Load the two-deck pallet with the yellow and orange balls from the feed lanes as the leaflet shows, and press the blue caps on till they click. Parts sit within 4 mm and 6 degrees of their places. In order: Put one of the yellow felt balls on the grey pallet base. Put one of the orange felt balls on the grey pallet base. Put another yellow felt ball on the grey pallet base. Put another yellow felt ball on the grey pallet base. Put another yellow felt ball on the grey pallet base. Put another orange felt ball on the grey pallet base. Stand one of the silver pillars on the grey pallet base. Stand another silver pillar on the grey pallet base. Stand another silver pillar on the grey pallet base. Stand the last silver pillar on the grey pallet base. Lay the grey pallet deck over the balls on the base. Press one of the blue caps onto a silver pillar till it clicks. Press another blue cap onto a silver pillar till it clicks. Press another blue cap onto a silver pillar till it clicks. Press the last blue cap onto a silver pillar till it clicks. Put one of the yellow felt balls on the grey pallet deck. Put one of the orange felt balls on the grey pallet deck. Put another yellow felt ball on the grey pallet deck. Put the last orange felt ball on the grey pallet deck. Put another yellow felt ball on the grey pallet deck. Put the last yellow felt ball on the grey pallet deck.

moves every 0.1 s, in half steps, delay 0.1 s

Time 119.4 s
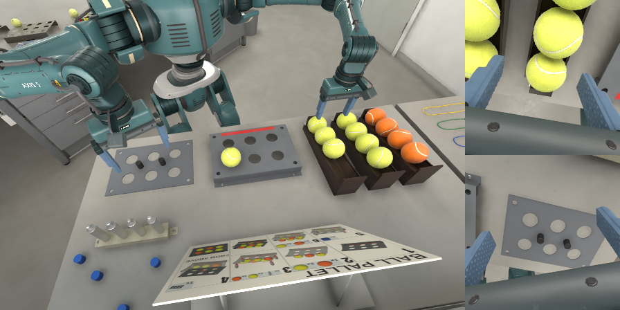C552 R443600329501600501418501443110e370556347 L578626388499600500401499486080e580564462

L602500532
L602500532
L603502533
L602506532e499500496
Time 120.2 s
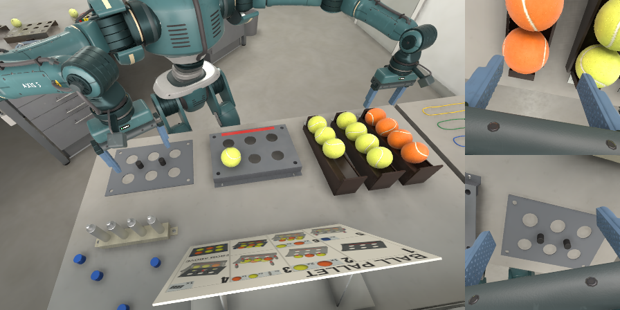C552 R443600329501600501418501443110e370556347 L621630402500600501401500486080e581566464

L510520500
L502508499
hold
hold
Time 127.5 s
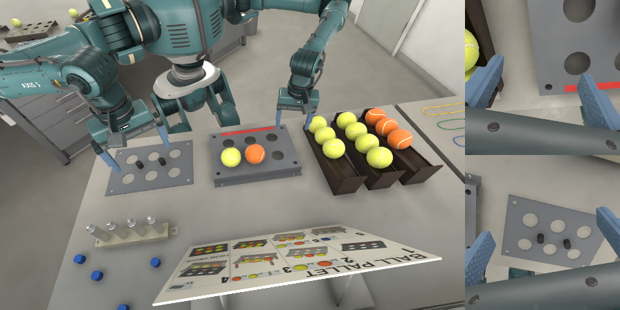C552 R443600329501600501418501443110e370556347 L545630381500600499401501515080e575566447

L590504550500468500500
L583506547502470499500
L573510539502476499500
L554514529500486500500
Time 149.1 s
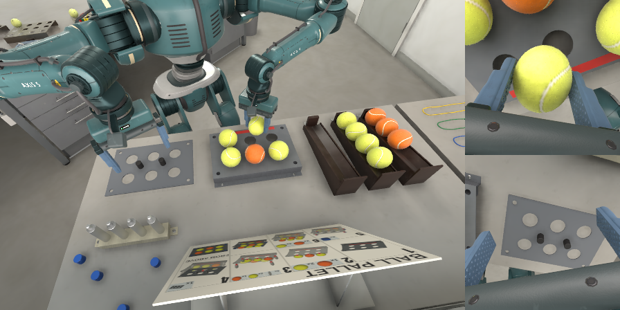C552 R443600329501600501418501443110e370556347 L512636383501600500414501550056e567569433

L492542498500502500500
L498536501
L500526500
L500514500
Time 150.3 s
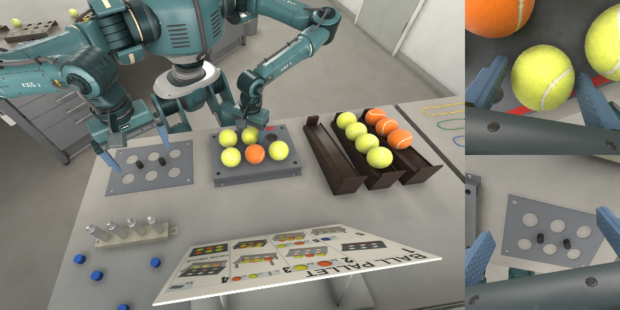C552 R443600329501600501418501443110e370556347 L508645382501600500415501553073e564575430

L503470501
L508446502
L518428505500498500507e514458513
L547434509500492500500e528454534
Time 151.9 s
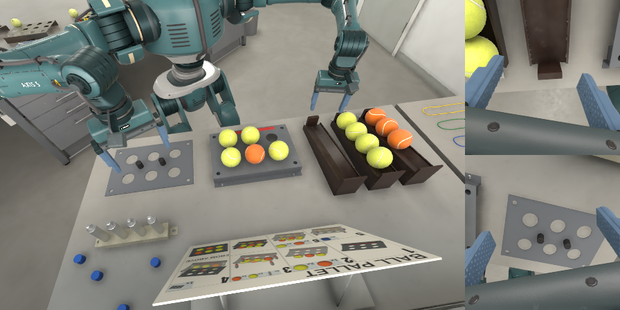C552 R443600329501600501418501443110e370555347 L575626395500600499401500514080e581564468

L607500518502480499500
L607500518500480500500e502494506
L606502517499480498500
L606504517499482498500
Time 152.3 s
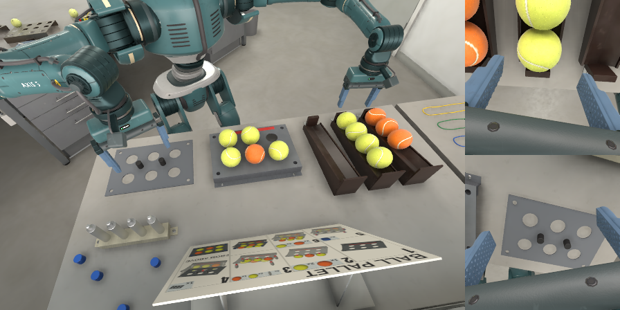C552 R443600329501600501418501443110e370555347 L599626399500600500400500499080e582564472

L603510519500482500500
L589520516500486500500
L571530512501492497500
L542530505501496497500
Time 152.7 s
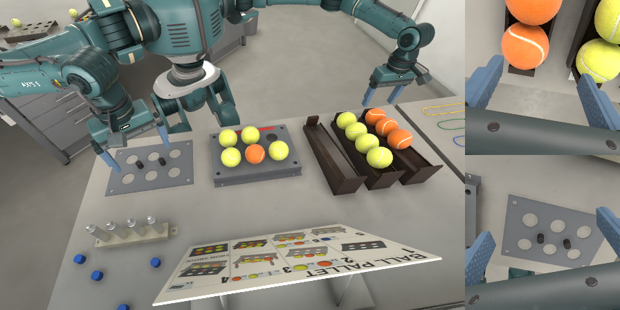C552 R443600329501600501418501443110e370555347 L620630404499600500401499487080e581566468

L517524500
L504514499
hold
hold
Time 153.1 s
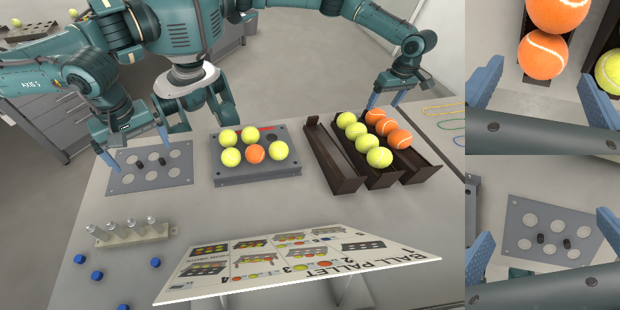C552 R443600329501600501418501443110e370555347 L624634404500600500401500486080e581568464

hold
L501514497
L501530497
L501548497
L501556497
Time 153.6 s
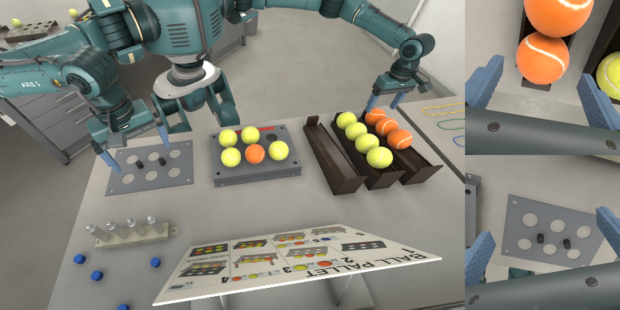C552 R443600329501600501418501443110e370555347 L624637404500600500401500486080e580570464

L501548497
L499530498e498508489
L500516500
L500504500
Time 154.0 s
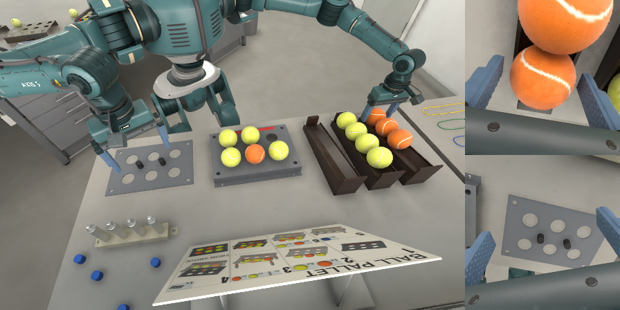C552 R443600329501600501418501443110e370555347 L624647403500600500401500486080e579574461

hold
L500498500500500500475
hold
L500500500
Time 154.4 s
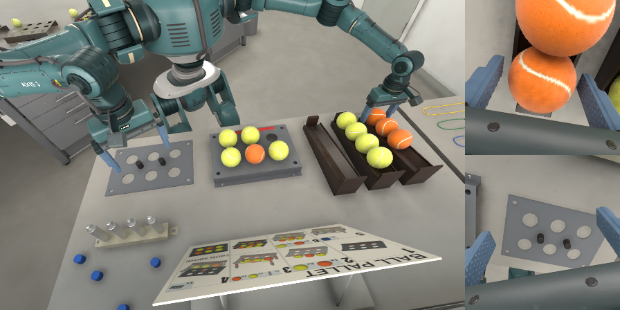C552 R443600329501600501418501443110e370555347 L624647403500600500401500486080e579574461

hold
hold
hold
L500498500
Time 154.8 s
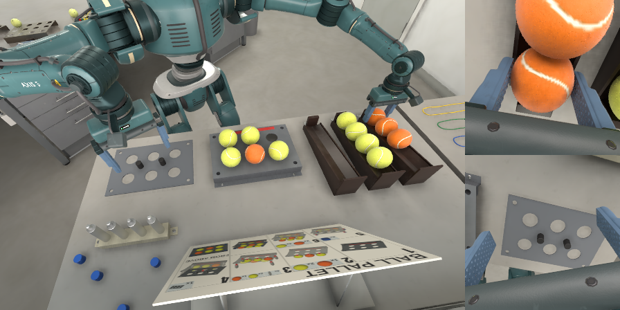C552 R443600329501600501418501443110e370555347 L624648403500600500401500486060e579574461

L500486500
L500470500
L499444498
L494424499
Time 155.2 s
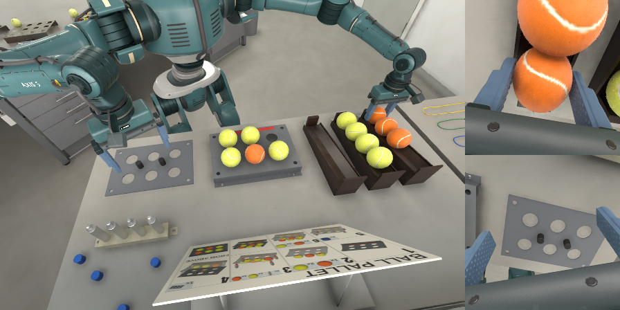C552 R443600329501600501418501443110e370555347 L624645403500600500401500486057e580573462

L471426496500504500500
L443438491500510500500
L419460485501516502500e504476531
L403478482501520502500e505480521
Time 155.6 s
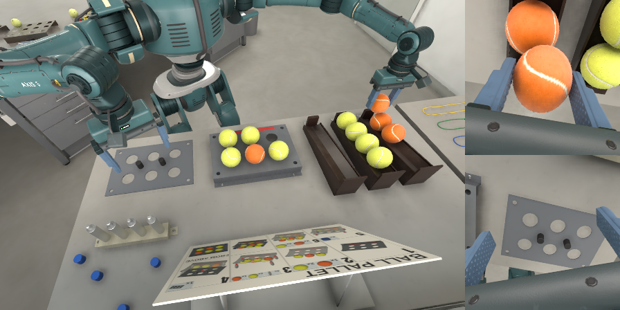C552 R443600329501600501418501443110e370555347 L618629402501600500401501490056e581566468

L395492482500522500500
L393498482500522500500
L394500481501522502500
L393502482501524502500
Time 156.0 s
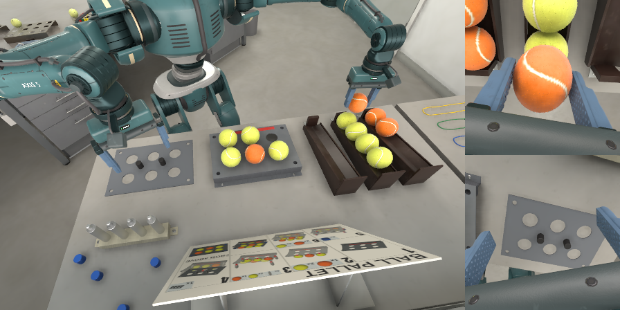C552 R443600329501600501418501443110e370556347 L596626398501600499400501506056e582564472

L394500481501524502500
L394500481501522502500e498494472
L394500481498522501500
L394500481498522501500
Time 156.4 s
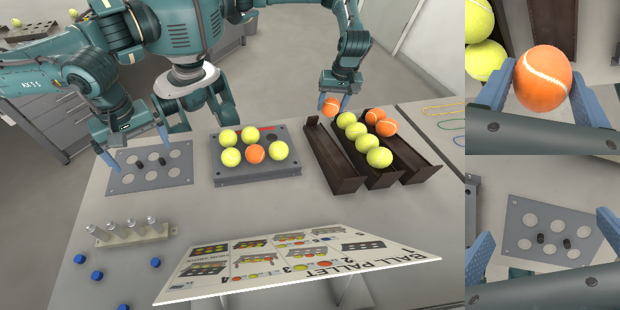C552 R443600329501600501418501443110e370555347 L572626394501600500403501523056e581564467

L393502482501524502500
L393502482501524502500
L397506481500522500500e482498439
L400516482500522500500
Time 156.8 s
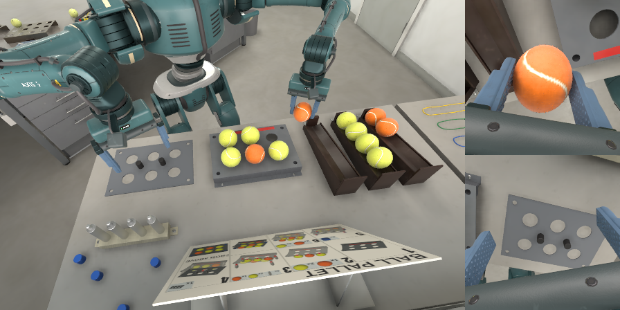C552 R443600329500600501418501443110e370555347 L549627389501600500408501540056e579564457

L414538484500518500500
L433556488501512502500
L464562493499506503500
L489558498498502501500
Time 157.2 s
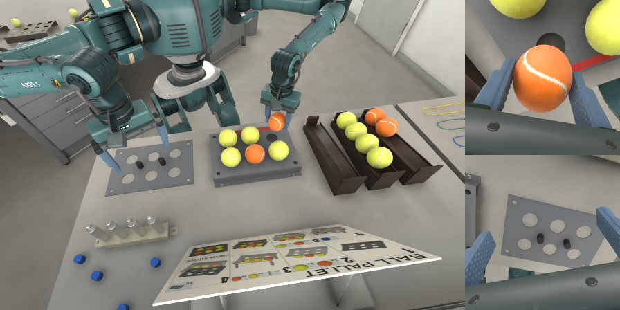C552 R443600329500600501418501443110e370555347 L530635385501600500415501552056e574568444

L498546501
L500530500
L500514500
hold
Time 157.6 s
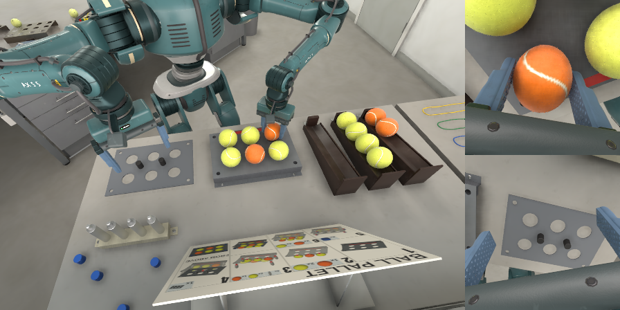C552 R443600329501600501418501443110e370555347 L528645385501600500415501553056e573573443

hold
L500498500500500500517
hold
L500500500
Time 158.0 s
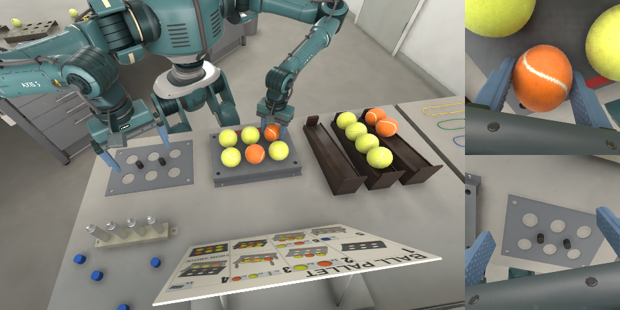C552 R443600329501600501418501443110e370555347 L528645385501600499415501553062e573574443

hold
R499502498500500500460 L500498500
R500510490500496500460 L500486500
R500522478499488498460 L503468501
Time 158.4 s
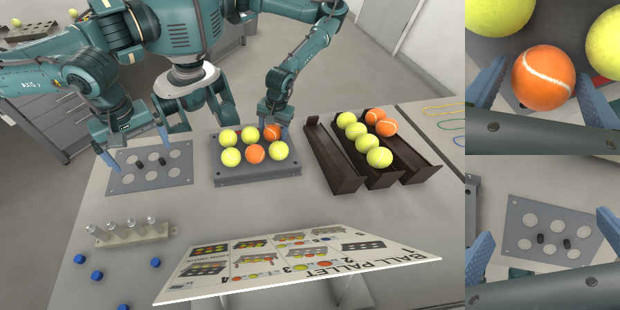C552 R443600329501600501418501443106e370555347 L528645385501600500415501553073e573574443

R500540458495468496460 L508444502500498500500e507464507
R499554442490448492460 L519428504500494500506
R500564432490438490460 L550434509500484500500
R500566430492434488466 L581452515500474500500
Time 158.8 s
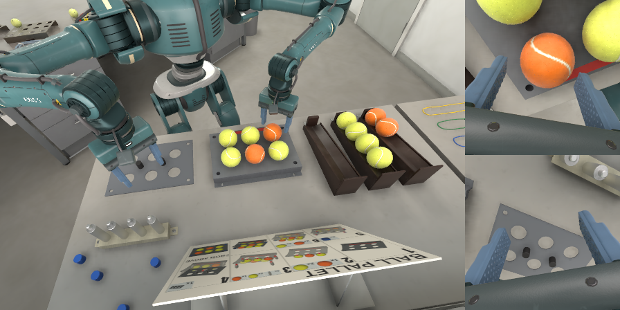C552 R443608320504600498433501426070e369558347 L530634386501600499414501551073e574567445

R502560436493438490500 L600472518500470500500
R503552447493450490500 L604488521501470502500
R501538463495468493500 L610496522502468499500
R500522476498484497500 L610500522502468499500e512492550
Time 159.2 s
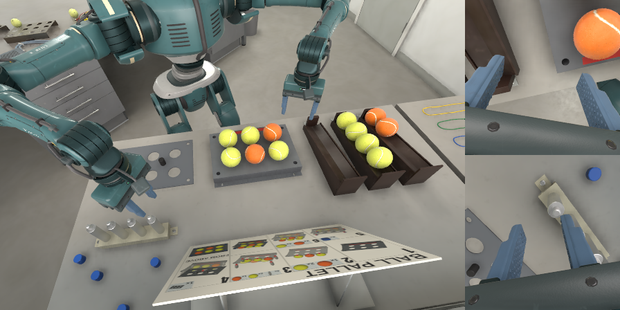C552 R443622306514599497472501404036e370562347 L551626390500600499405500532079e580564459

R501510487 L610500522500468500500
L608500520500468500500
L607506521500468500500
L604510521500470500500
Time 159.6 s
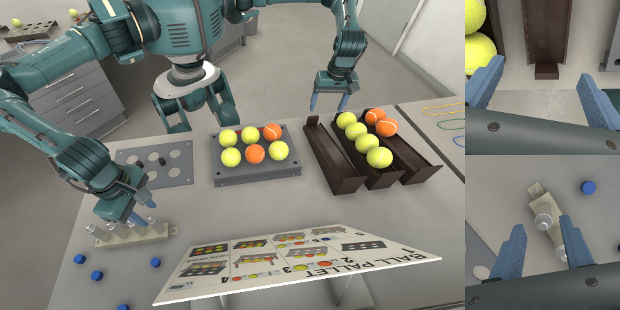C552 R443625303515599497479500402036e371563346 L575626395500600500400500507079e581564469

L590520518501476497500
L573528515501480497500
L545530508500488500500
L518524502
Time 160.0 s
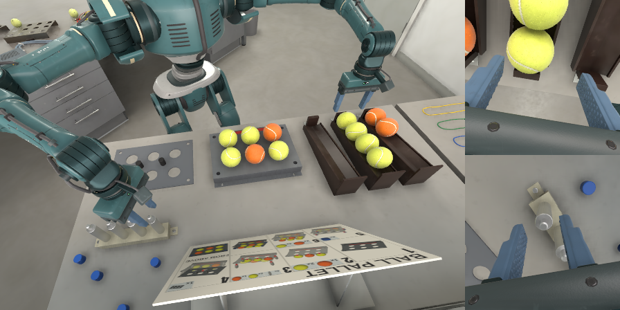C552 R443625303515599497479500402036e371563346 L595631399500600500401500488079e582566472

L504514499
hold
hold
hold
R500508500
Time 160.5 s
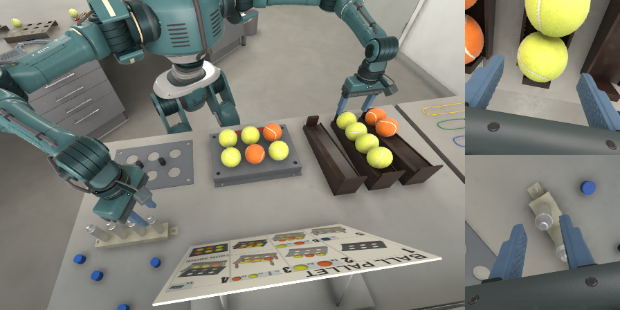C552 R443625303515599497479500402036e371563346 L597634399500600500401500486079e582567472

R500520500
R500536500
R500550500
R502552499e508504494
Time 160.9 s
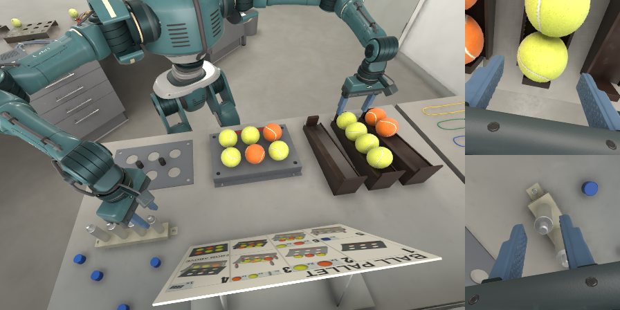C552 R443629303515599497479500402036e372565346 L597634399500600500401500486079e582567472

R502546499e508504497 Le501490502
R500532500
R498522501
hold
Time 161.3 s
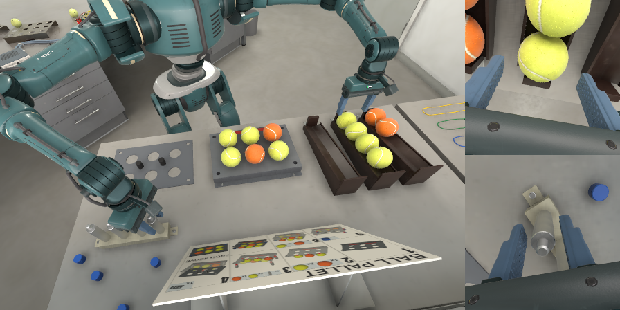C552 R443639303515599497479500402036e373566345 L597634399500600500401500486079e582566472

R500502500
R500500500500500500463
hold
hold
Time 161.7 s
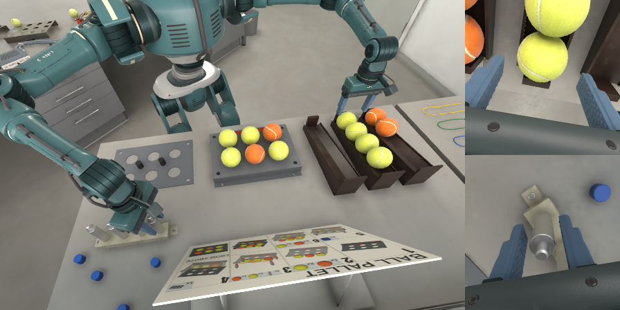C552 R443640303515599496479500402031e373567345 L597634399500600500401500486079e582566471

hold
R500498500
R500486500
R500466500
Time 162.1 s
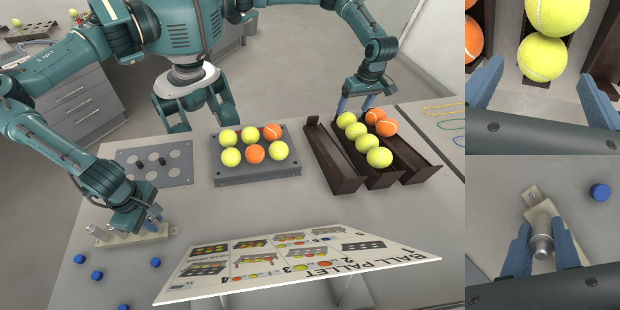C552 R443640303515599497479500402021e373567345 L597634399500600500401500486079e582566471

R502438503
R507416507
R523410523500498500500
R542416539500494500500
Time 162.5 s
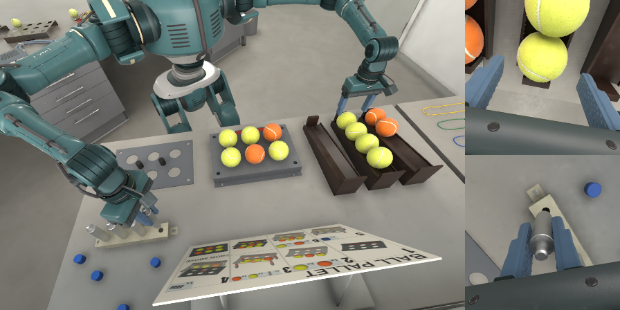C552 R443628304515599496479500402021e372564346 L597634399500600500401500486079e582566471

R560440558501492502500e527478486
R572464569503492501500e538482481
R578484575502492499500e544490479
R581496578500492500500e548492479
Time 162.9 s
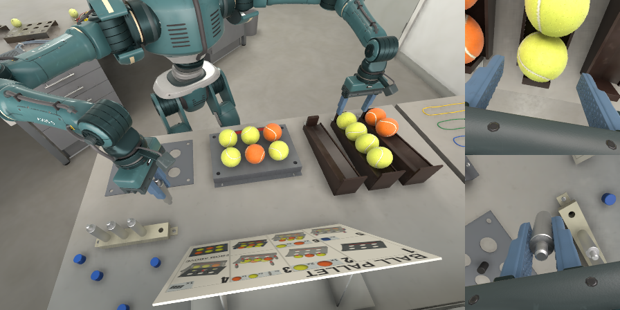C552 R456614316515599498484500401021e376559343 L597634399500600500401500486079e582566471

R579500579500492500500e556492479
R581498578500492500500e566490479
R579500576500492500500
R579500576502492499500
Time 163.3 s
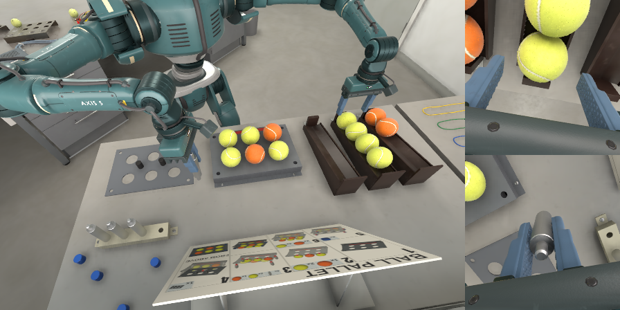C552 R473613333515599498490500401021e390557338 L597634399500600500401500486079e582566471

R578500578502490499500
R578500578500490500500
R581500578499492498500e594492499
R579498576499492498500e594488506
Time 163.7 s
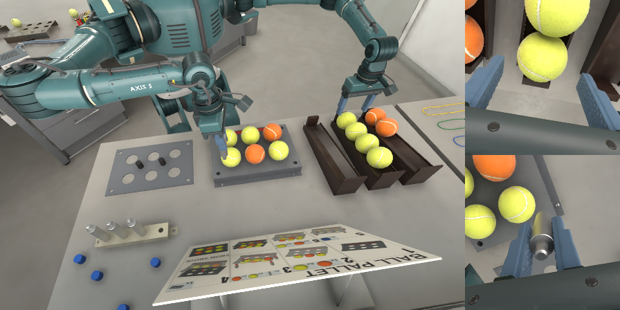C552 R491613351515599500497500400021e408557336 L597634399500600500401500486079e582566471

R578498575500492500500e596494512
R579500576502492499500e596496519
R579500576502492499500e593496526
R579500576499492498500e597500535
